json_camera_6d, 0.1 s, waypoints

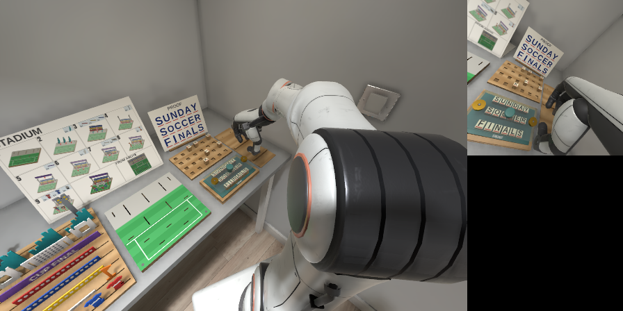R 45 -34 773, 0 71 70, -53 -59 61, 24, tips 23 35 155, 24 98 157, 9 62 105, -14 57 94, -30 56 84. Camera 637, 0 -72 -70
{"arm": {"position": [0.045, -0.034, 0.773], "rotation": [-0.849, 0.372, -0.376, -0.529, -0.593, 0.607], "gripper": 0.024, "thumb": [0.023, 0.035, 0.155], "index": [0.024, 0.098, 0.157], "middle": [0.009, 0.062, 0.105], "ring": [-0.014, 0.057, 0.094], "little": [-0.030, 0.056, 0.084]}}

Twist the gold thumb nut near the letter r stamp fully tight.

{"arm": {"position": [0.047, -0.044, 0.750], "rotation": [-0.845, 0.370, -0.388, -0.535, -0.590, 0.604], "gripper": 0.035, "thumb": [0.019, 0.028, 0.163], "index": [0.021, 0.107, 0.166], "middle": [0.009, 0.062, 0.105], "ring": [-0.014, 0.057, 0.094], "little": [-0.030, 0.056, 0.084]}}
